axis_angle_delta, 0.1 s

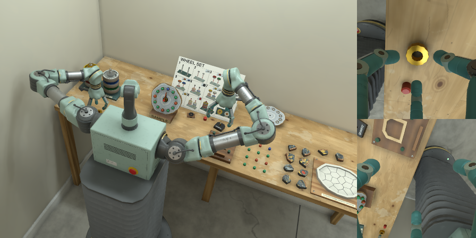R 353 -332 311, 0 1 -100, -99 17 0, 110, tips 0 -63 147, 54 31 147, -54 31 147. L 379 388 58, -1 0 -100, 76 65 0, 54, tips 0 35 146, 30 -18 147, -30 -17 147. Base. Camera -842 -439 1409, 69 19 -70, 35 -93 10

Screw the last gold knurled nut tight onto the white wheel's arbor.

right position: 0.0 0.0 0.0; gripper: 11.0; thumb: 0.0 -0.1 0.0; index: 0.1 0.0 0.0; middle: 0.0 0.1 0.0
left position: 0.0 0.0 -1.5; rotation: -0.66 -0.30 -0.69 0.7; gripper: 5.4; thumb: 0.0 0.0 0.0; index: 0.0 0.0 0.0; middle: -0.1 0.0 0.0
base: 0.0 0.0 0.0
